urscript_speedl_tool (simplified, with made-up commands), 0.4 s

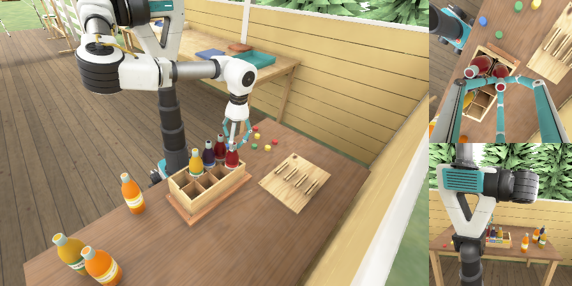R 84 526 586, 0 100 0, 67 0 -74, 19, tips 0 -15 199, 13 8 198, -15 8 199. Base. Camera 721, 1 66 76, 100 -2 0

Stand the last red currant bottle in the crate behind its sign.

speedl(in_tool([0.000, 0.000, 0.000, 0.00, 0.00, 0.00]), a=5)
rq_move(217)
set_thumb([0.000, -0.021, 0.004])
set_index([0.022, 0.012, 0.004])
set_middle([-0.025, 0.013, 0.006])
set_base([0.000, 0.000, 0.000])
